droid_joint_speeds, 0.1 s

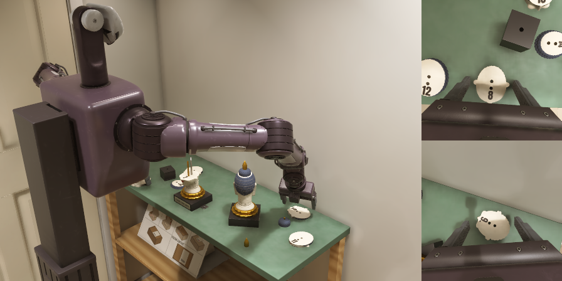R joints 86 39 -123 73 -25 0 -76, 655 -229 48, 45 21 -87, 42 -91 0, 94. L joints 87 80 -128 112 -37 -21 -69, 390 368 20, 26 -1 -97, -3 -100 0, 90. Torso joints 786. Base. Camera -513 -1117 948, 60 69 -41, 75 -66 -3

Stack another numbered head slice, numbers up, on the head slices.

[-0.02, -0.01, 0.00, -0.02, 0.01, 0.00, 0.00, 0.14, -0.03, -0.03, -0.02, -0.03, 0.05, 0.00, -0.01, 0.18, 0.007, 0.000, 0.000, 0.00]
